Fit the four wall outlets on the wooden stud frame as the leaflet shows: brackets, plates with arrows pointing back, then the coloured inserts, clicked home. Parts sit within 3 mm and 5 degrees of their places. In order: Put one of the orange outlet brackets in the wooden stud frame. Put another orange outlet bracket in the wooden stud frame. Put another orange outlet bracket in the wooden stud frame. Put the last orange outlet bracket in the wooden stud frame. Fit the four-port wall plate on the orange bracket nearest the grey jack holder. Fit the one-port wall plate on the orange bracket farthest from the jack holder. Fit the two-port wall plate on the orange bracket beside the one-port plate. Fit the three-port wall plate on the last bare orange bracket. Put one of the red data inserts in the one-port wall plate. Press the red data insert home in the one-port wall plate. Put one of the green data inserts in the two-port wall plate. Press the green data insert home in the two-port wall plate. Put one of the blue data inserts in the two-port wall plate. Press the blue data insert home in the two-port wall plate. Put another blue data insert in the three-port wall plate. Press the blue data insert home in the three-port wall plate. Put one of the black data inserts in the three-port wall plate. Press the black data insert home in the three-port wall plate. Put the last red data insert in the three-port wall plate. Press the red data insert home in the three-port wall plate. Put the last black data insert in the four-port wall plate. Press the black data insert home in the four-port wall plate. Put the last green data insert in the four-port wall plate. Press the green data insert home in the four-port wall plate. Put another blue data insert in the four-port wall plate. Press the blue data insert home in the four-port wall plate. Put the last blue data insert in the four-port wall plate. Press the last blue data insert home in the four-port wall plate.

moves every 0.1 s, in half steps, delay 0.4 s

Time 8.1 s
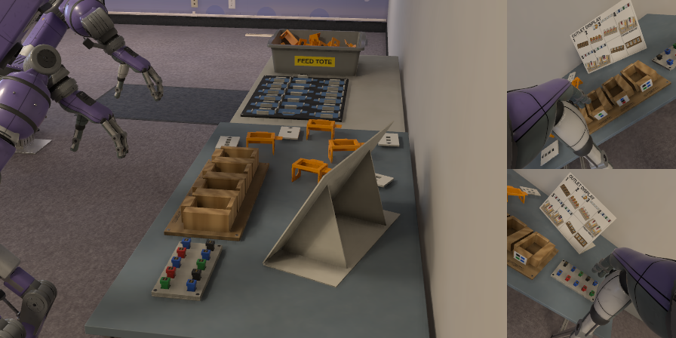C523 R412637610500600500598500482096t515488623i521606624m504606625r487607622e356637565 L418637712500600500402500518096t515512623i521394624m504394625r487393622e353590781

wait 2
R499502504502500501500
R498506509508498503500
R496512515512498504500e492504494
R494518521517498508500e489504491
R492520527521498512500e491504493
R490522535527496514500e491502495
R486522540532498517500e489508491
R480522545538500520500e486506492
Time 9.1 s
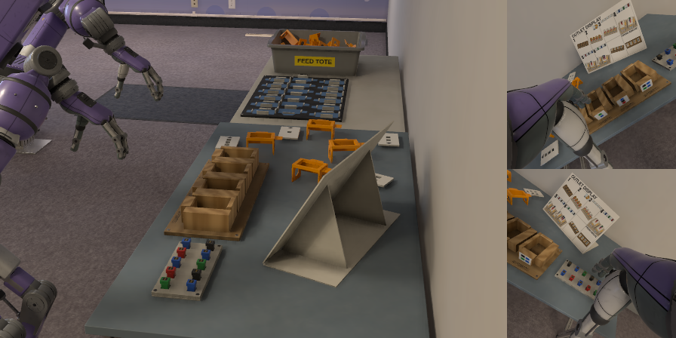C523 R412639611498600504599503483096t515488623i521606624m504606625r487607622e356637565 L418637712500600500402500518096t515512623i521394624m504394625r487393622e353590781

R475522551544502525500e485510490
R471514556549504531500e480508487
R468510557554508538500e481508488
R467498558559512541500e479508488
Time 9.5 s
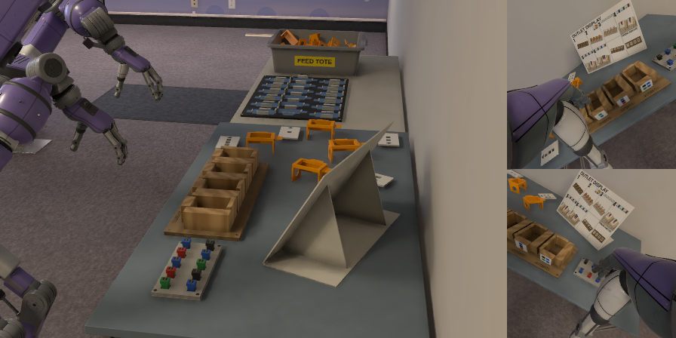C523 R409643619489597522598514486096t515488623i521606624m504606625r487607622e354638564 L418637712500600500402500518096t515512623i521394624m504394625r487393622e353590781

R466488560564516548500e477510487
R468474554566520555500e474510487
R476464547570526563500e473512486
R487448536571530568500e468508485
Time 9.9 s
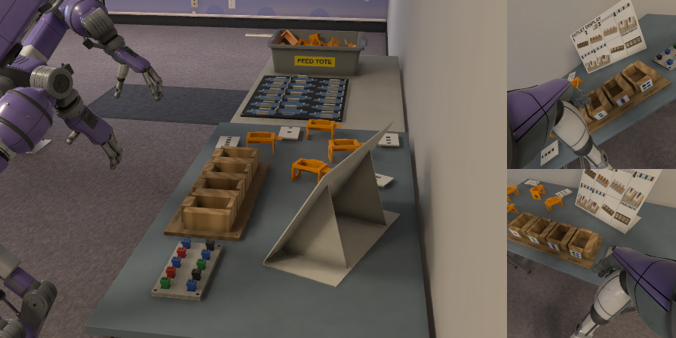C523 R403645631471580552592538492096t515488623i521606624m504606625r487607622e350639561 L418638712500600500402500518096t515512623i521394624m504394625r487393622e353590781

R500440526574534578500e468510485
R518430509574536584500e470508487
R537432488576538590500e467512487
R557434469577540596500e469508488
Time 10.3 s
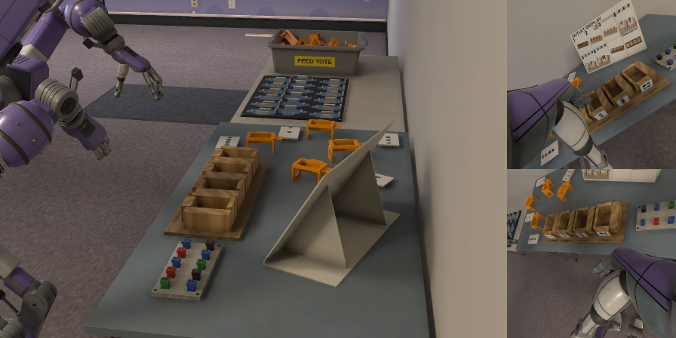C523 R396639644459535584572569506096t515488623i521606624m504606625r487607622e346641559 L418637712500600500402500518096t515512623i521394624m504394625r487393622e353589781

R579434451581544604500e470504489
R601434437584546609500e476502491
R612434428590546612500e488496496
R607442429588540602500e498494499
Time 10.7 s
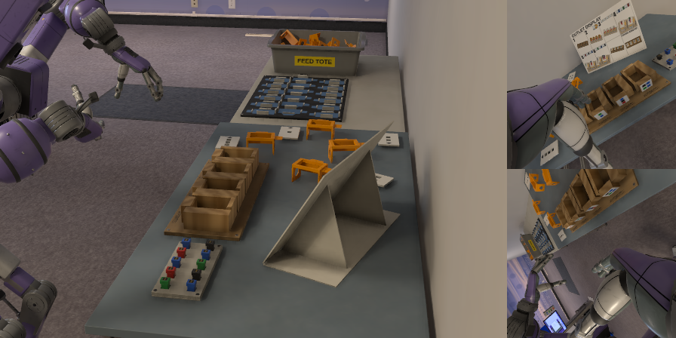C523 R400623646482468593529589536096t515488623i521606624m504606625r487607622e340643556 L418638712500600500402500518096t515512623i521394624m504394625r487393622e353590781

R599450433587534596500
R585466437585530592500
R574486438588526592500
R559506444588524589500
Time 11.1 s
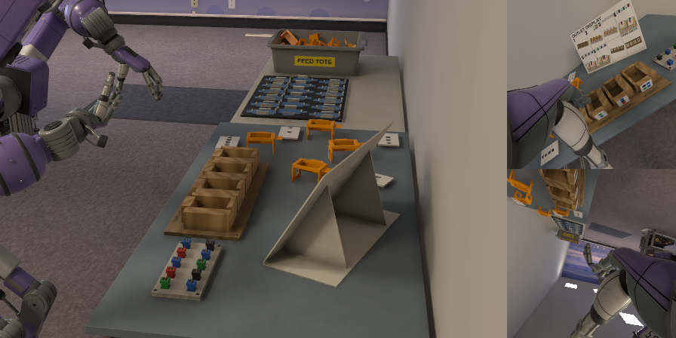C523 R421608633548433556488559580096t515488623i521606624m504606625r487607622e335643555 L418637712500600500402500518096t515512623i521394624m504394625r487393622e353590781

R547522450587522586500
R534538460585522582500e512486504
R520550468585522582500e513486505
R506556477581524579500e512488504
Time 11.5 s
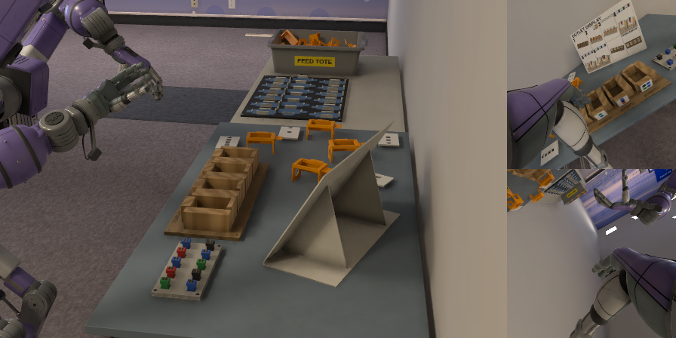C523 R441602618593463506491492599096t515488623i521606624m504606625r487607622e337641555 L418637712500600500402500518096t515512623i521394624m504394625r487393622e353590781

R494560482573526572500e508486503
R484562482562530567500
R477560477550532562500
R471564472540534559500
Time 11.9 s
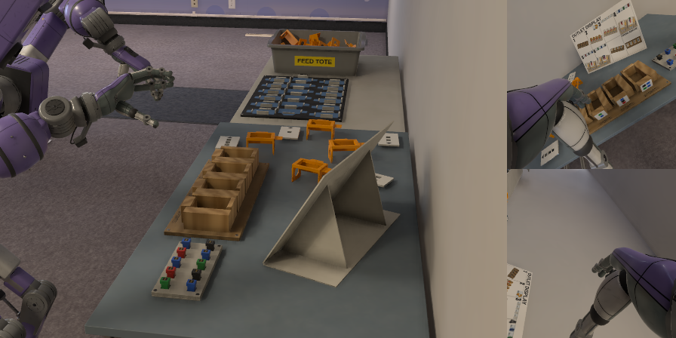C523 R449612608596526487526440576096t515488623i521606624m504606625r487607622e339638556 L418637712500600500402500518096t515512623i521394624m504394625r487393622e353590781

R466556466531534555500
R462554465522532550500
R459548465515530545500
R458542469512528543500
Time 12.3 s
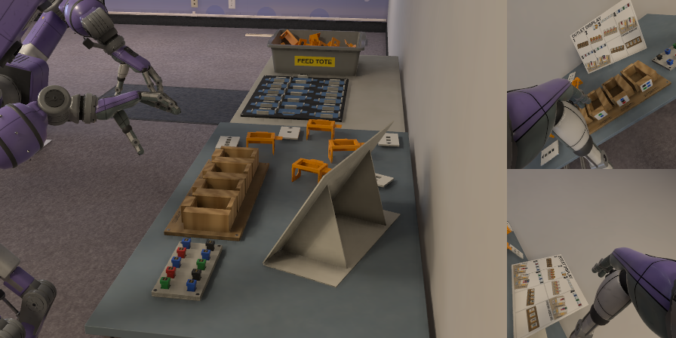C523 R445627604569572493569437536096t515488623i521606624m504606625r487607622e340636556 L418638712500600500402500518096t515512623i521394624m504394625r487393622e353589781

R457534474510524539500
R457530477508522535500
R459524481506518528500
R464520484506516525500
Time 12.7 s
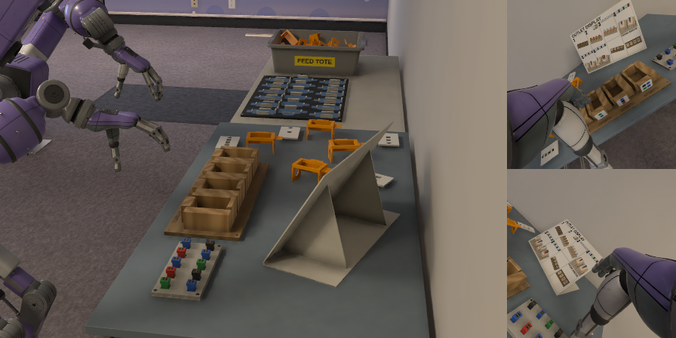C523 R436639597538592496592463508096t515488623i521606624m504606625r487607622e340634556 L418637712500600500402500518096t515512623i521394624m504394625r487393622e353589781

R471514488504512521500
R477510490502510517500
R482508494500508513500e506504502
R488504496
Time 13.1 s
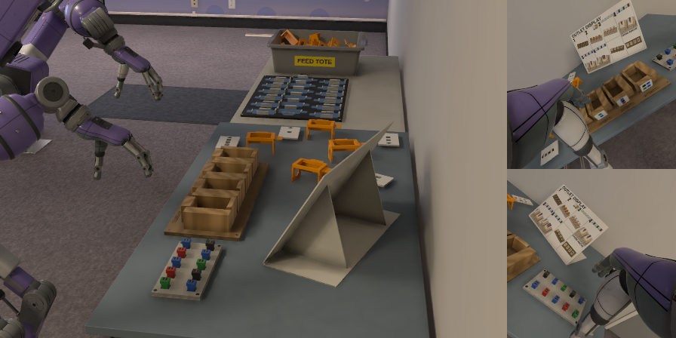C523 R427645593514599498599486491096t515488623i521606624m504606625r487607622e340633556 L418637712500600500402500518096t515512623i521394624m504394625r487393622e353589781

R496502499501502506500
hold
hold
hold
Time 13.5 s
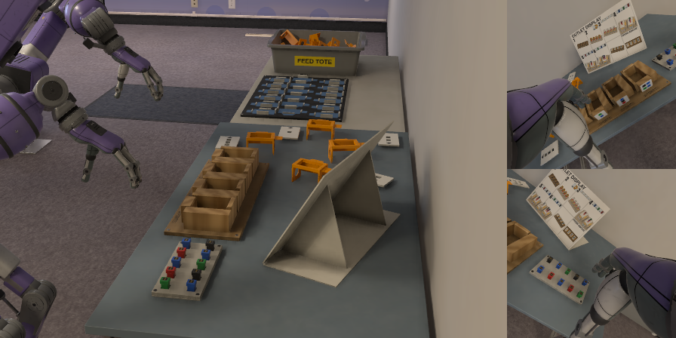C523 R421648591502600500598498483096t515488623i521606624m504606625r487607622e340633556 L418637712500600500402500518096t515512623i521394624m504394625r487393622e353589781

hold
B500502500
B501504499
R499500502 B502507498
B503510497
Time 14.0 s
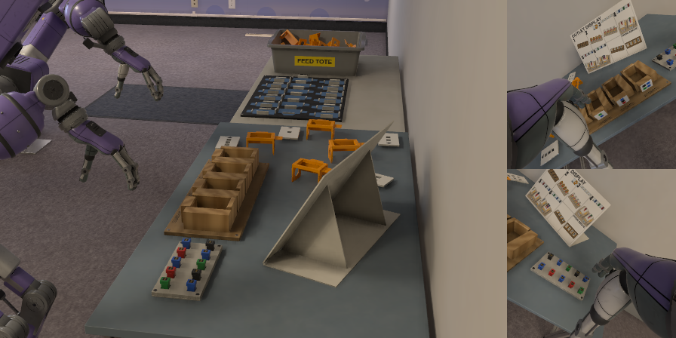C523 R420648591500600500598501482096t515488623i521606624m504606625r487607622e341633557 L418637712500600500402500518096t515512623i521394624m504394625r487393622e353590781

B504513496
B505515495
B506518495
B506521494
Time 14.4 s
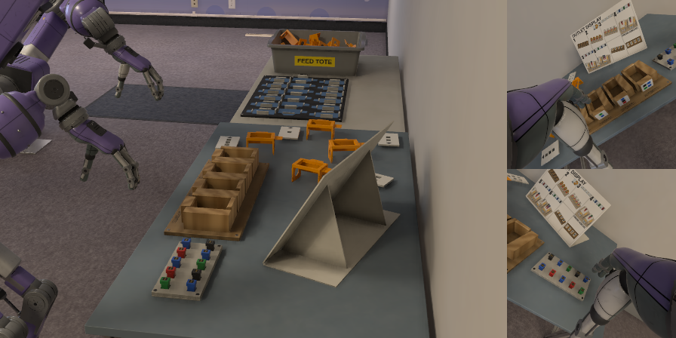C523 R421648592500600500598500482096t515488623i521606624m504606625r487607622e341633558 L418637713500600500402500518096t515512623i521394624m504394625r487393622e354589783

B507523494
B507525493
B508527492
B509529491
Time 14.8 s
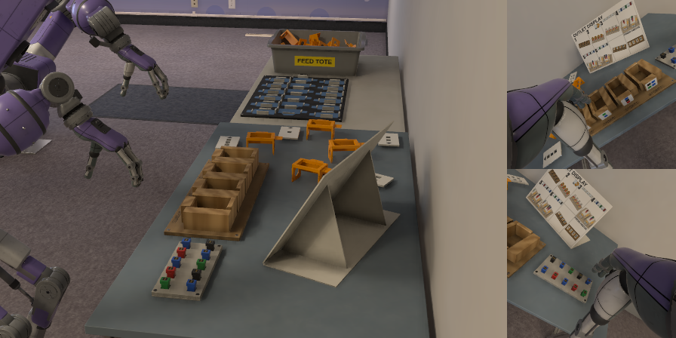C523 R422648595500600500598500480096t515488623i521606624m504606625r487607622e342633563 L421637717500600500402500519096t515512623i521394624m504394625r487393622e358589787

B510532491
B510533491
B510535491
B511537490
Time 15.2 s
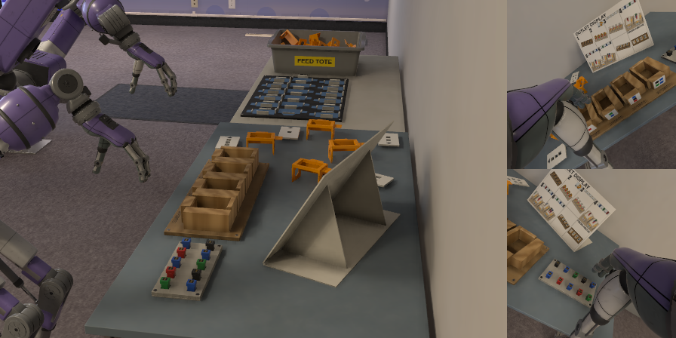C523 R425648602500600500598500478096t515488623i521606624m504606625r487607622e345633571 L427637724500600500402500521096t515512623i521394624m504394625r487393622e365589795

B512538489
B512538489
B512539488
B512540488
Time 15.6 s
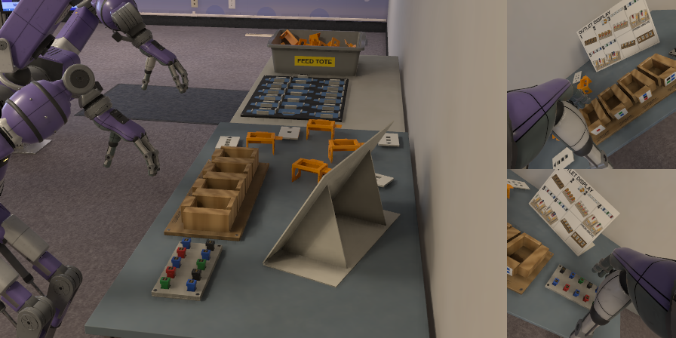C523 R430648611500600500597500476096t515488623i521606624m504606625r487607622e348633582 L434637733500600500403500524096t515512623i521394624m504394625r487393622e374589806

B513542488
B513542488
B513543488
B513542488
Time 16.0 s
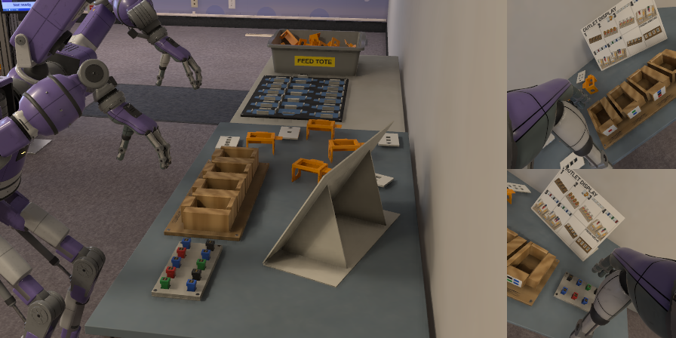C523 R435648622500600500596500473096t515488623i521606624m504606625r487607622e353633595 L444637744500600500404500527096t515512623i521394624m504394625r487393622e386589818

B513543488
B513543488
B513542488
B513542488
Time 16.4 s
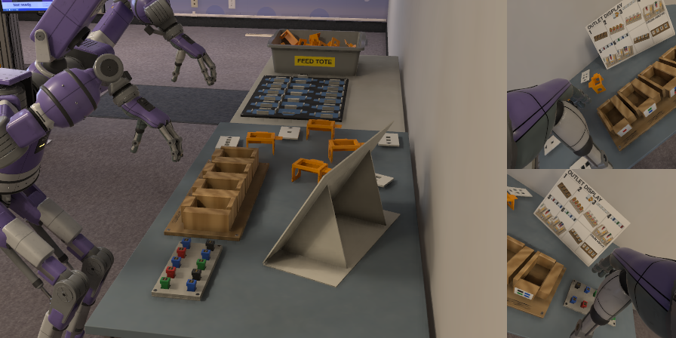C523 R442648633500600500595500470096t515488623i521606624m504606625r487607622e358633609 L454638755500600500405500530096t515512623i521394624m504394625r487393622e399589831

B512541488
B512540489
B512538489
B511537490
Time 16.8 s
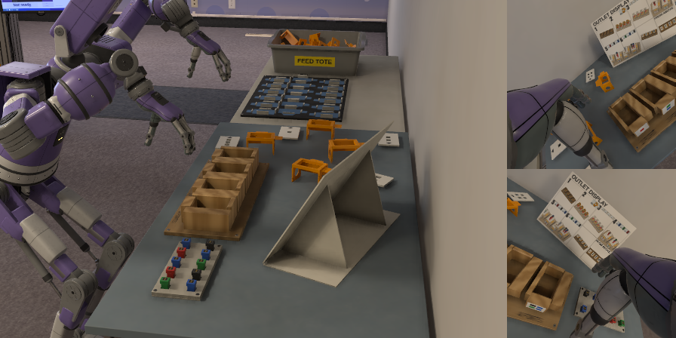C523 R448648645500600500594500466096t515488623i521606624m504606625r487607622e364633624 L465637765500600500406500533096t515512623i521394624m504394625r487393622e413589844

B511535490
R500500500 B510534490
B510532491
B509531491
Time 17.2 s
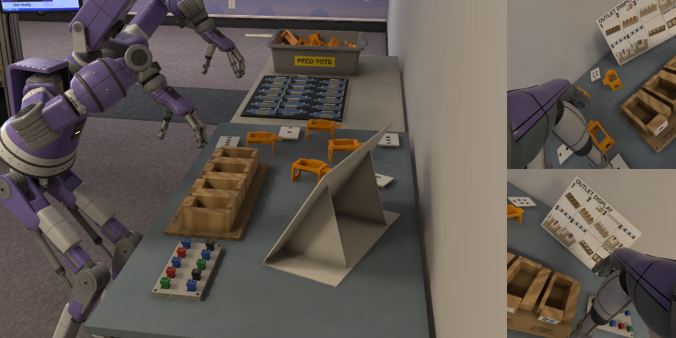C523 R455648655500600500593500463096t515488623i521606624m504606625r487607622e370633637 L476637775500600500407500536096t515512623i521394624m504394625r487393622e426590855

B509529492
B508527492
B507525493
B506521494
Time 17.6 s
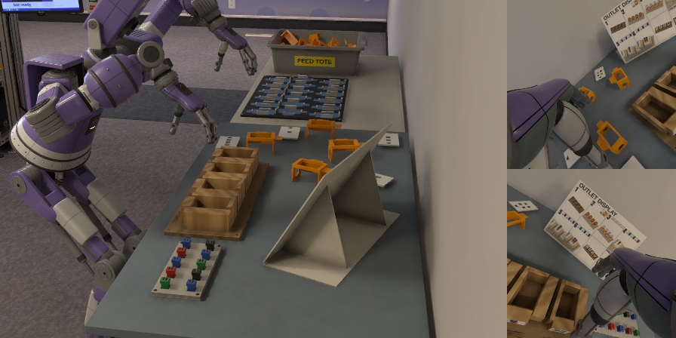C523 R461648663500600500592500461096t515488623i521606624m504606625r487607622e376633648 L485637783500600500408500539096t515512623i521394624m504394625r487393622e438589864

B506520494
B505516495
B504514496
B504512497
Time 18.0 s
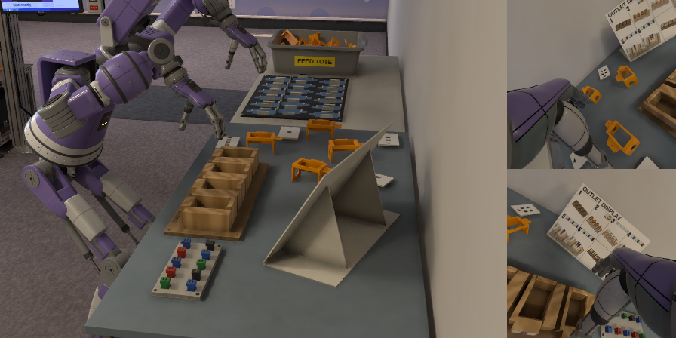C523 R466648670500600500591501459096t515488623i521606624m504606625r487607622e380633656 L493638789500600500409500541096t515512623i521394624m504394625r487393622e447590872

B503509498
B502506498
hold
hold
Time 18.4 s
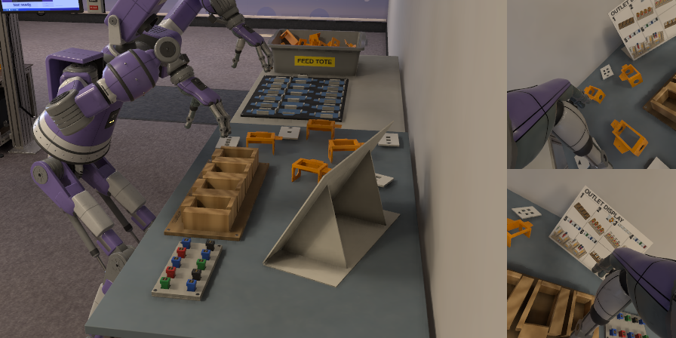C523 R469648674500600500590501457096t515488623i521606624m504606625r487607622e383633662 L498638793500600500409500542096t515512623i521394624m504394625r487393622e453590876

hold
hold
hold
hold
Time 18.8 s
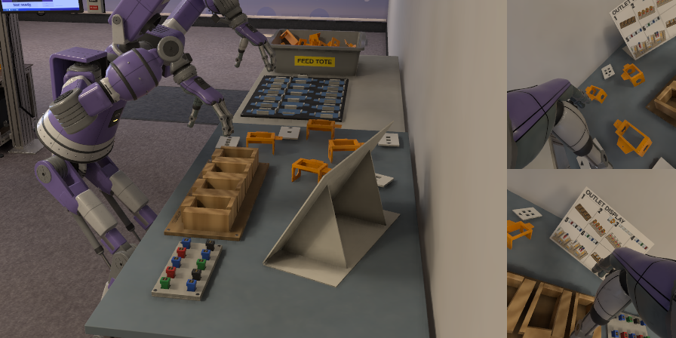C523 R471648676500600500590501457096t515488623i521606624m504606625r487607622e385633664 L500638794500600500410500543096t515512623i521394624m504394625r487393622e455590878

Lr500502500
Li501500500m501500500r500520501
Li502500500r501551487
Li502500500m502500500r502562457
Lr502542447
Lr502515463
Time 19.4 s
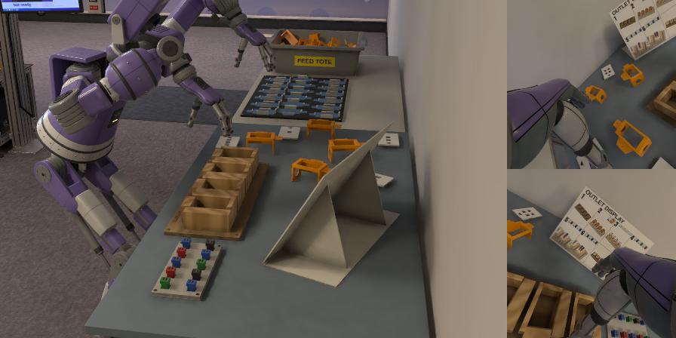C523 R470648676500600500590500457096t515488623i521606624m504606625r487607622e385633664 L500637794500600500410500543096t515512623i521394624m504394625r487395622e455590878

Lr501501488
Lr500500495
L500504503498504499500t500497501i500506501m500503500r500499496
L502526520489520491500t500492501i500511501m500508500
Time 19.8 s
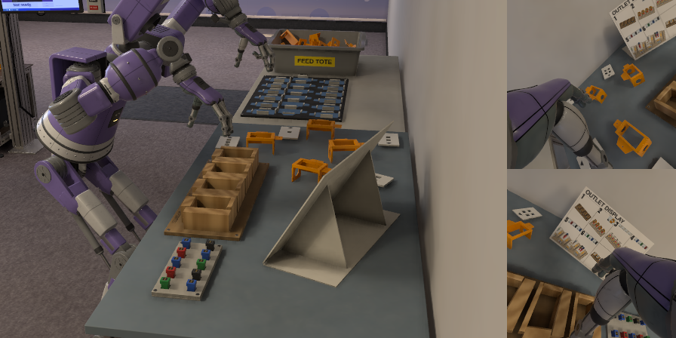C523 R470648676500600500590500457096t515488623i521606624m504606625r487607622e385633664 L500637794500600500410500543096t515512623i523394624m506394625r489460575e455590878

L502552537478536483500t500488501i501514501m500512500
L501562544473544479500t500488500i501512500m500512500
L502556537476542479500t500489500i500511500m500512500
L501552528479540481500t500488500i500511500m500512500
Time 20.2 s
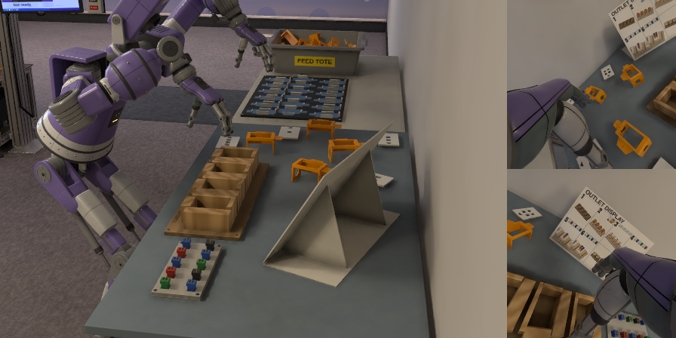C523 R470648676500600500590500457096t515488623i521606624m504606625r487607622e385633664 L500638795501600499411501545096t515511623i523399625m506396625r490460567e455590878

L501556528479544481500t500486500i500512500m500512500e472724501
L502562532478552480500t500488500i500512500m500512500
L505562532480560480500t500489500i500511500m500512500
L504554521485566480500t500491500i500506500m500511500
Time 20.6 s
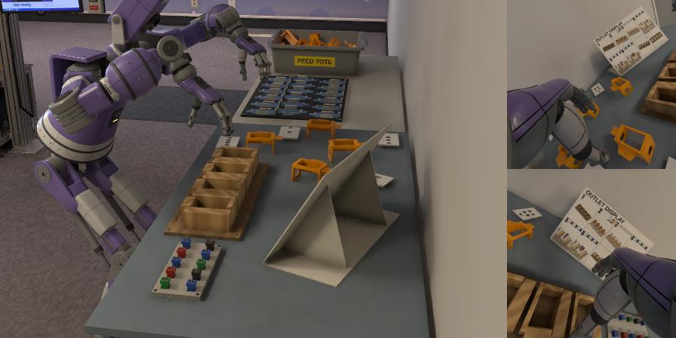C523 R470648676500600500590500457096t515488623i521606624m504606625r487607622e385633664 L501649802512597479429523567068t515496624i524415626m506411625r490460566e455626895

L501544508492568481500t500492500i500504500m500505500
L500536497498568480500t500497500m500503500
L500528490504568482500t500501500i500502500e553488478
L500522484508568483500t500496499i500503499m500504499r500500499
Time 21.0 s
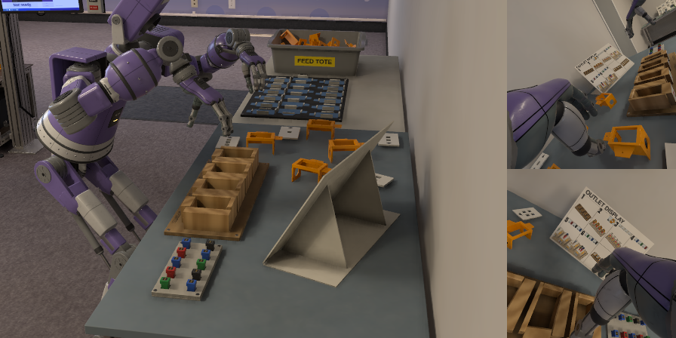C523 R470648676500600500590500457096t515488623i521606624m504606625r487607622e385633664 L501661807514591460463542583038t515481624i524429626m506427625r490460566e447667893

L497516478511570483500t500498500i500500499m500501500r500501500
L495512473512570484500i500499500r500501500
L493508469515568484500r500500501
L494504465518566484500
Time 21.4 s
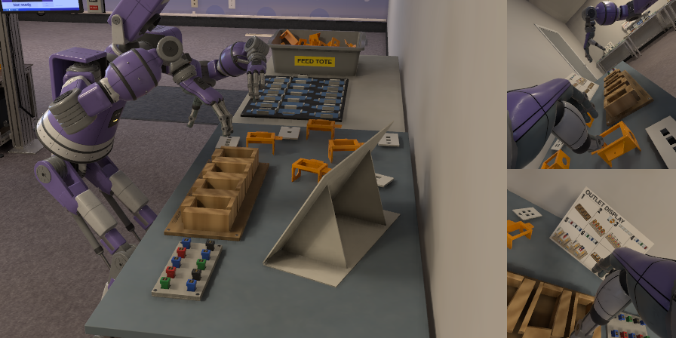C523 R470648676500600500590500457096t515488623i521606624m504606625r487607622e385633664 L501668806504589455511545589030t515477624i524432626m506431625r490460566e451671889

L494502459521568483500r500499500e579480412
L494500459521568483500e570460420
L492500461521566483500e561448429
L491500460518564484500e553446430
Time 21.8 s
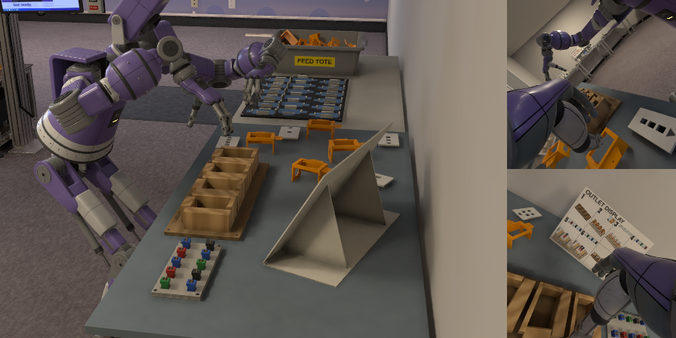C523 R470648676500600500590500457096t515488623i521606624m504606625r487607622e385633664 L499671801494593464557533575027t515474624i524432625m506432625r490460566e467667878

L489502459521566483500e548442426
L490502461521566483500e542430431
L492514465518560484500e533432439
L492532471514548488500e519452456
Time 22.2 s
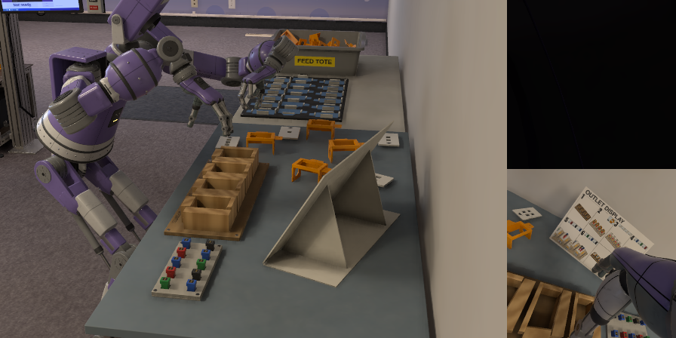C523 R470648676500600500590500457096t515488623i521606624m504606625r487607622e385633664 L498671794491598481589516543027t515474624i524432625m506432625r490459566e482660861

L494534482509532492500e511476470
hold
L498504499
L500500500
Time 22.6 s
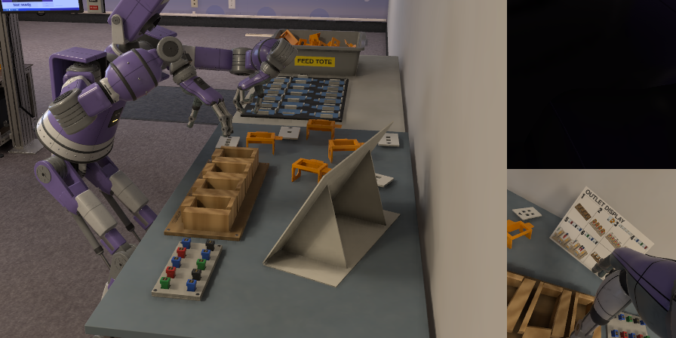C523 R470648676500600500590501457096t515488623i521606624m504606625r487607622e385633664 L496673787498600497600502502027t515474624i524432625m506432625r490459566e490647847

L500500500500500500500
Le500486503
Le502470504
L500500500e502452507
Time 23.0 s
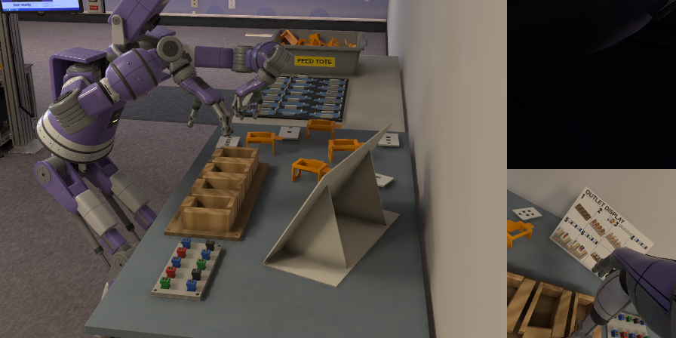C523 R470648676500600500590500457096t515488623i521606624m504606625r487607622e385633664 L495677785500600500600500492027t515474624i524432625m506432625r490459566e492644843

Le500450510
Le498450509
Le499452502
Le497450500
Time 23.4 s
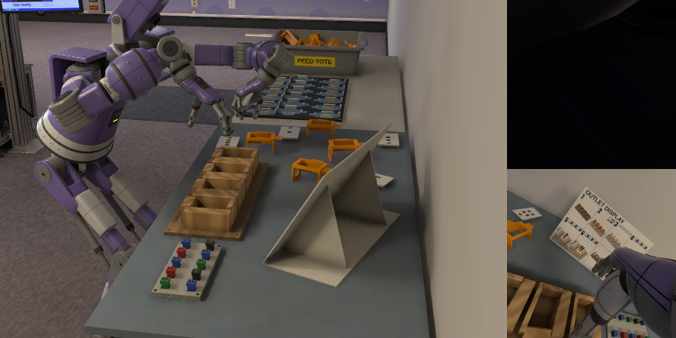C523 R470648676500600500590500457096t515488623i521606624m504606625r487607622e385633664 L495677785500600500600500492027t515474624i524432625m506432625r490459566e492641844

Re500500500 Le495448496
Le495450493
hold
hold
